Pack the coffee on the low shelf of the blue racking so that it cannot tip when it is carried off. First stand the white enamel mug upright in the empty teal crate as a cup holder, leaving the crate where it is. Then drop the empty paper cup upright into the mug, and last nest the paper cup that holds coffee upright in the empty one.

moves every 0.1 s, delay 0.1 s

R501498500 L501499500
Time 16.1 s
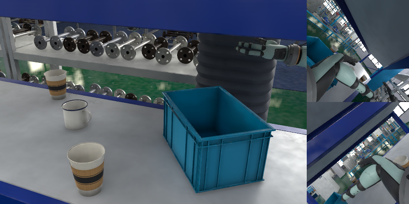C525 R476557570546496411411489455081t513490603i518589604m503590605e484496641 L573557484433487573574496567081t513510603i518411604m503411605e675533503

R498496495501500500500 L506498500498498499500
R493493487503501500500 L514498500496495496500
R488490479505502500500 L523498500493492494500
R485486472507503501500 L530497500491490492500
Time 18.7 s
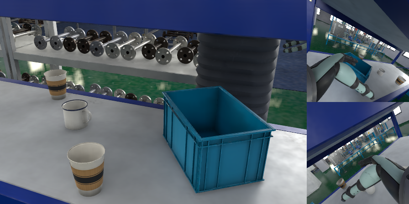C525 R458550540535521409407500464081t513490603i518589604m503590605e469482627 L603560483415533540542500591081t513510603i518411604m503411605e707515520

R500524499e500525499 L501525499e500519495
R500523499e500524499 L500524500e499519495
R500520500e499520498 L500520500e500517496
R500517500e499515497 L500516500501500500500e501516497
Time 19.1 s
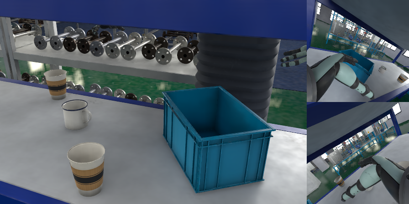C525 R458560539535521409407500464081t513490603i518589604m503590605e468493626 L603571483415533540542500591081t513510603i518411604m503411605e706523518

R500517500e499516497 L500517500e501516497
R501517500e499516497 L501518500e501516497
R501518500e499517497 L501518500e501517497
R500519500e498517496 L500519500e500518496
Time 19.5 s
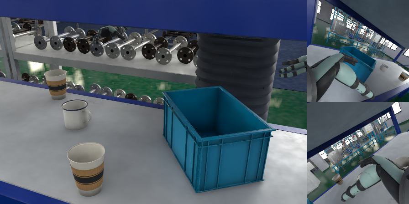C525 R458569539535521409407500464081t513490603i518589604m503590605e468501625 L603579483415533540542499591081t513510603i518411604m503411605e707531517

R500519500e498518496 L500519499e500518496
R500519500e499518496 L500519500e500518497
R501519500500500499500e499517496 L500519500e500518497
R501518500e499516496 L501518500e500517497
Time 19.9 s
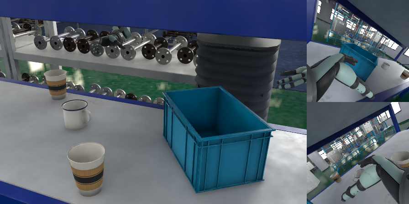C525 R458578539535521409407501464081t513490603i518589604m503590605e467508623 L603588483415533540542499591081t513510603i518411604m503411605e707539515

R500518500e499517496 L501518501e500516497
R500516500e499516496 L500517501e500516497
R501515501e499514496 L500516500e501515497
R501516501e499515495 L501516500e501515496
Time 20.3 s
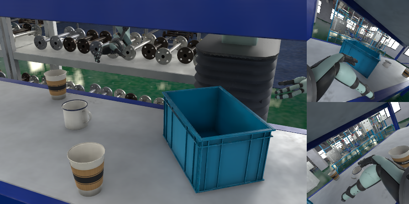C525 R458586539535521409407501464081t513490603i518589604m503590605e467515621 L603597483415533540542499591081t513510603i518411604m503411605e707546514

R501515500e499515495 L500515500e501515496
R500511500499500501500e498511494 L500511500499500500500e502512496
R500505501e500507497 L501505501e502506496
Re502504501 Le501501497
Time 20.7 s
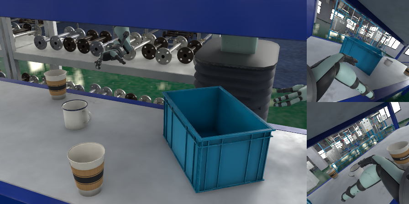C525 R457592539535521409407500464081t513490603i518589604m503590605e466520619 L603602483415534540542500591081t513510603i518411604m503411605e707551512

hold
hold
L500500501
hold
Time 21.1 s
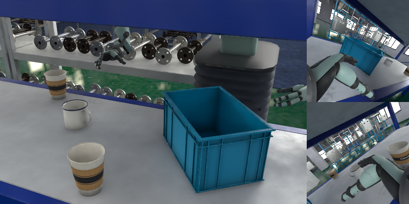C525 R458592539535521409407500464081t513490603i518589604m503590605e466520619 L603602483415533540542500591081t513510603i518411604m503411605e707551512

Ri500501500
Rt500496499i500505498m500502499
Rt499489494i500512493m500509495
Rt500483490i500518489m500516490
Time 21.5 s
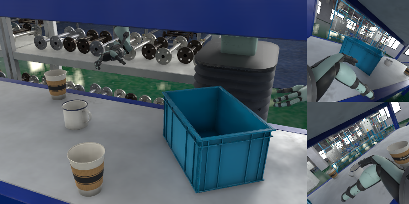C525 R457592539535521409407500464081t512486602i518593603m503592604e466520619 L603602483415533540542500591081t513510603i518411604m503411605e707551512

Rt500483487i500517487m500517488
Rm500511492
Rm500508494
hold
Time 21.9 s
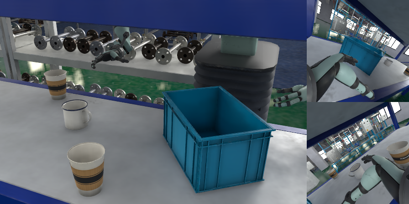C525 R457592539535521409407500464081t512470590i518609591m503608593e466520619 L603602483415533540542500591081t513510603i518411604m503411605e707551512

hold
R501499500m500501499
R501499498500499500500
R503501493501497501500e500504501
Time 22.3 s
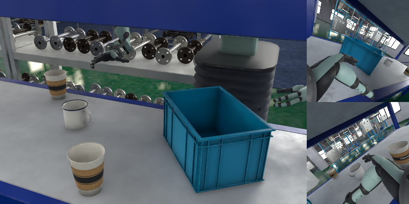C525 R458592539536521409407500463081t512469589i518610590m503611591e466521619 L603602483415533540542500591081t513510603i518411604m503411605e707551512

R504503487503495502500e502507504
R505505482505493502500e502511503
R505506477507491503500e501513501
R503507473509490505500e501518500
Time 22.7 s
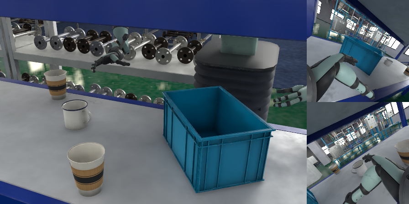C525 R460595531544528415411500454081t512469589i518610590m503611591e467526620 L603602483415533540542500591081t513510603i518411604m503411605e707551512

R500509471510491506500e501521501
R497509471512492508500e502524499
R492508471515494509500e502526497
R486506472516496510500e501528493
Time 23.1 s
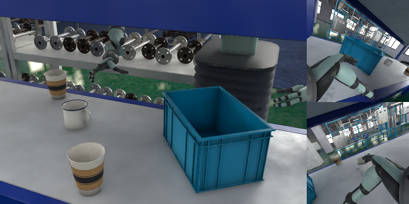C525 R459600518550548428418500443081t512469589i518610590m503611591e468537619 L603602483415533540542500591081t513510603i518411604m503411605e707551512

R481504474516499510500e501529491
R476501477517503511500e502531489
R474498481517505510500e503532488
R471495486516508510500e503531485
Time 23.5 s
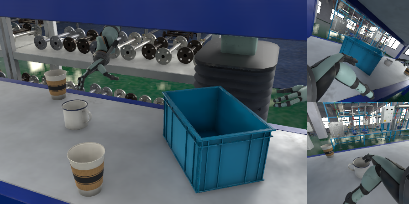C525 R448602507540571441416502445081t512469589i518610590m503611591e468549614 L603602483415533540542500591081t513510603i518411604m503411605e707551512

R471492490515510509500e502528483
R473490494513511508500e501524482
R476490497511511507500e501522482
R479490499510510506500e501519483
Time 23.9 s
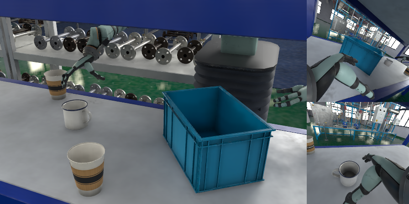C525 R435599504523585452409501459081t512469589i518610590m503611591e468560606 L603602483415533540542500591081t513510603i518411604m503411605e707551512

R484491501508508505500e501515485
R489492502505506503500e501510489
R493495502503504502500e500505492
R497497501502502501500e500503495
